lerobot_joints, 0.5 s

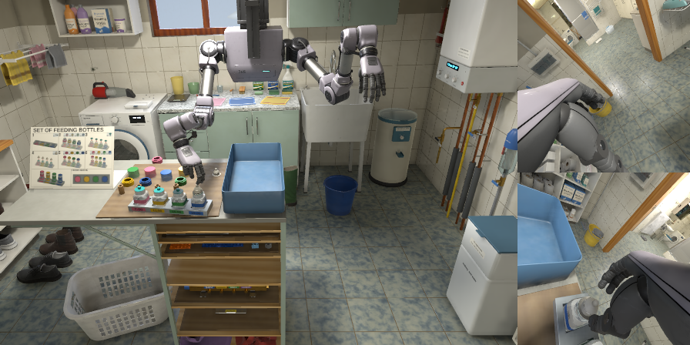R joints 36 5 75 27 -82 -38, 647 -239 157, 1 0 -100, 77 64 0, 43, tips 15 18 124, 23 76 125, 5 76 125, -11 40 64, -27 38 57. L joints 57 27 95 27 -114 3, 593 425 471, 0 0 -100, -100 0 0, 96, tips 15 12 123, 26 -105 124, 5 -106 125, -16 -106 122, -40 -102 103. Torso joints 788. Base. Camera 1923 54 851, -88 -2 -47, -1 100 -3
{"right_j1.pos": 36.4, "right_j2.pos": 4.6, "right_j3.pos": 74.6, "right_j4.pos": 27.2, "right_j5.pos": -81.8, "right_j6.pos": -38.3, "right_grip.pos": 45, "right_thumb_x.pos": 14.6, "right_thumb_y.pos": 18.0, "right_thumb_z.pos": 124.0, "right_index_x.pos": 23.1, "right_index_y.pos": 75.9, "right_index_z.pos": 125.2, "right_middle_x.pos": 5.0, "right_middle_y.pos": 75.9, "right_middle_z.pos": 125.0, "right_ring_x.pos": -11.4, "right_ring_y.pos": 40.2, "right_ring_z.pos": 64.2, "right_little_x.pos": -27.2, "right_little_y.pos": 38.3, "right_little_z.pos": 57.4, "left_j1.pos": 56.6, "left_j2.pos": 26.5, "left_j3.pos": 95.3, "left_j4.pos": 27.5, "left_j5.pos": -114.3, "left_j6.pos": 2.6, "left_grip.pos": 100, "left_thumb_x.pos": 15.0, "left_thumb_y.pos": 12.0, "left_thumb_z.pos": 123.1, "left_index_x.pos": 25.9, "left_index_y.pos": -105.4, "left_index_z.pos": 124.4, "left_middle_x.pos": 5.0, "left_middle_y.pos": -106.2, "left_middle_z.pos": 125.3, "left_ring_x.pos": -16.1, "left_ring_y.pos": -106.3, "left_ring_z.pos": 121.7, "left_little_x.pos": -39.7, "left_little_y.pos": -102.0, "left_little_z.pos": 103.2, "t1.pos": 788.1, "forward.pos": 0.0, "left.pos": 0.0, "turn_left.pos": 0.0}

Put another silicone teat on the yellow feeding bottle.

{"right_j1.pos": 16.9, "right_j2.pos": 9.4, "right_j3.pos": 96.9, "right_j4.pos": 32.0, "right_j5.pos": -84.1, "right_j6.pos": -35.2, "right_grip.pos": 46, "right_thumb_x.pos": 14.6, "right_thumb_y.pos": 17.3, "right_thumb_z.pos": 123.9, "right_index_x.pos": 22.8, "right_index_y.pos": 76.4, "right_index_z.pos": 125.1, "right_middle_x.pos": 5.0, "right_middle_y.pos": 76.5, "right_middle_z.pos": 124.9, "right_ring_x.pos": -11.5, "right_ring_y.pos": 40.0, "right_ring_z.pos": 65.4, "right_little_x.pos": -27.4, "right_little_y.pos": 38.1, "right_little_z.pos": 58.8, "left_j1.pos": 56.6, "left_j2.pos": 26.5, "left_j3.pos": 95.2, "left_j4.pos": 27.4, "left_j5.pos": -114.3, "left_j6.pos": 2.6, "left_grip.pos": 100, "left_thumb_x.pos": 15.0, "left_thumb_y.pos": 11.9, "left_thumb_z.pos": 123.1, "left_index_x.pos": 25.9, "left_index_y.pos": -105.4, "left_index_z.pos": 124.4, "left_middle_x.pos": 5.0, "left_middle_y.pos": -106.2, "left_middle_z.pos": 125.3, "left_ring_x.pos": -16.1, "left_ring_y.pos": -106.3, "left_ring_z.pos": 121.7, "left_little_x.pos": -39.7, "left_little_y.pos": -102.0, "left_little_z.pos": 103.2, "t1.pos": 788.1, "forward.pos": 0.0, "left.pos": 0.0, "turn_left.pos": 0.0}
